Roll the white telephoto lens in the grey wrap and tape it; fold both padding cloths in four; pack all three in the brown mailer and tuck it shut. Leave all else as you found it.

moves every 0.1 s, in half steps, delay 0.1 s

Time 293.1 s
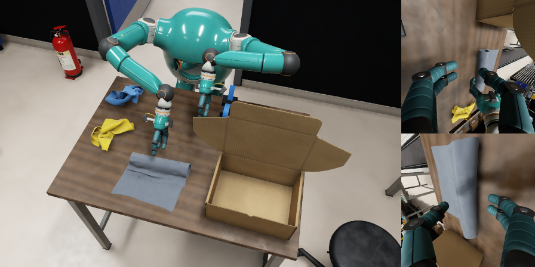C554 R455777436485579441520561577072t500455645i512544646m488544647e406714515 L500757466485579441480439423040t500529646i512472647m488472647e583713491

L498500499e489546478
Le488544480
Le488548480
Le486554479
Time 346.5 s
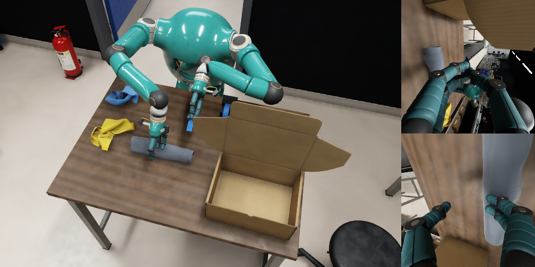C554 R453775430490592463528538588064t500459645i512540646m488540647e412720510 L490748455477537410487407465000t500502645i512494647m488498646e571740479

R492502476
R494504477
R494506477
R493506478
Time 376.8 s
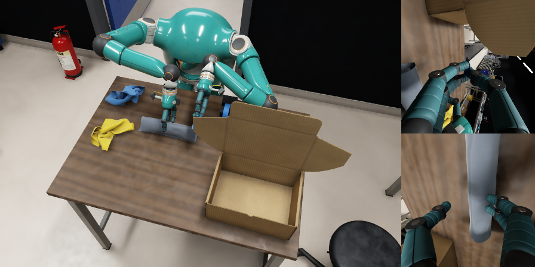C554 R463777469490593464523538590065t500459646i512540647m488540647e400712517 L496748457477538410485408465000t500502645i512494647m488498646e569759480

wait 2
R500504500
R500506500
R500506500
R500502496
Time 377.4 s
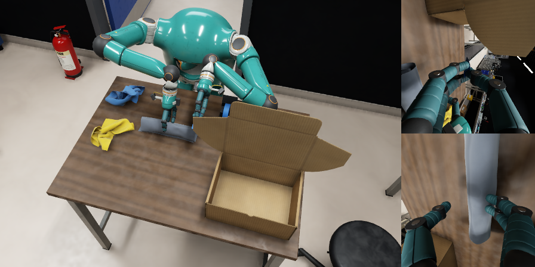C554 R463778469491593464523537590065t500459646i512540647m488540647e400713517 L496748457477538410485407465000t500502645i512494647m488498646e569759480

R497498487
R494494481
R492494476
R491496473
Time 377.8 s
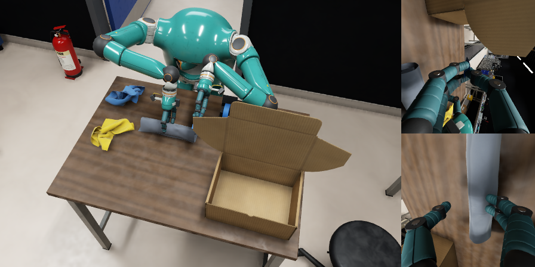C554 R462777467491593464523537590065t500459646i512540647m488540647e400713517 L496748457477538410485407465000t500502645i512494647m488498646e569759480

R493498474e505498498
R493498474
R491500473
R492502471
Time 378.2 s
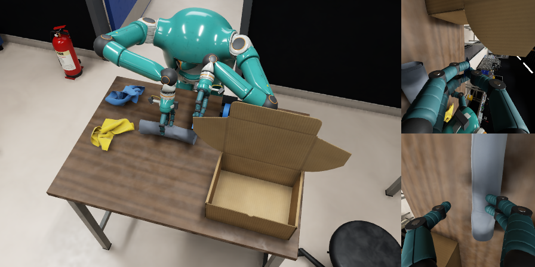C554 R461776461491593464523537590064t500459646i512540646m488540647e401713517 L496748458477538410485407465000t500502645i512494647m488498646e569759480

R492504471m500501500
R493506474
R492506476i500502501
R492506476m500503500
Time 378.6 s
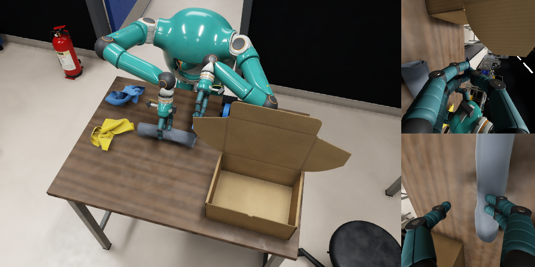C554 R460775456491593464523537590063t500459646i512538646m488538646e402714515 L496748457477538410485408465000t500502645i512494647m488498646e569759480

R493508474i500503501
R493510474i500503500m500503500
R494510477
R496510482
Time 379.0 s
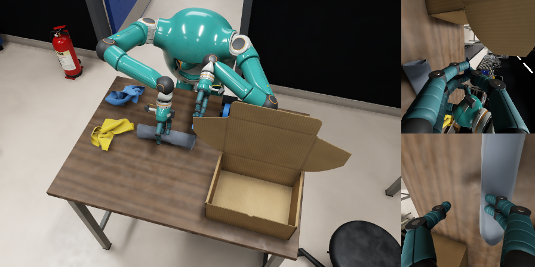C554 R458776450491593464523537590063t500459646i512539647m488539646e403716514 L496748457477538410485408465000t500502645i512494647m488498646e569759480

R497508485i500503500
R496506487m500502501
R497506489
R499504493
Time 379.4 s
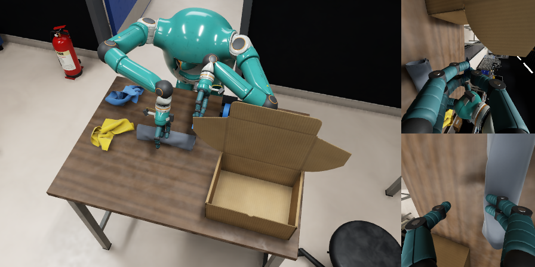C554 R457778446490593464523537590065t500459646i512541647m488541646e405717513 L496748457477538410485407465000t500502645i512494647m488498646e569759480

R499502497
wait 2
Rm500499500
Ri500499500
R499492497
R498484495m500499500
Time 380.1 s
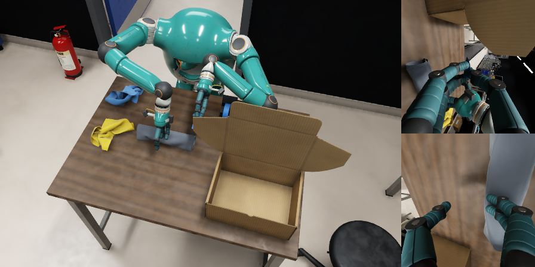C554 R457778445490593464523537590066t500459646i512541647m488542647e405718513 L496748457477538410485407465000t500502645i512494647m488498646e569759480

R500478496
R503476504
R508478524
R511486544
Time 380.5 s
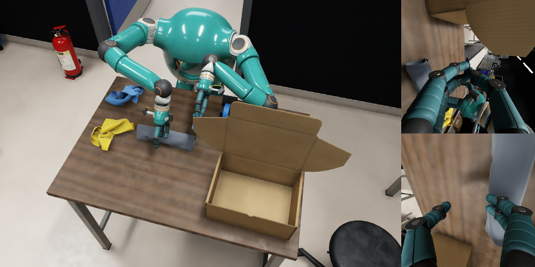C554 R457774445490593464523537590065t500459646i512541647m488541647e405716514 L496748457477538410485407465000t500502645i512494647m488498646e569759480

R512496551e489480512
R511508548
R509516539
R507520526
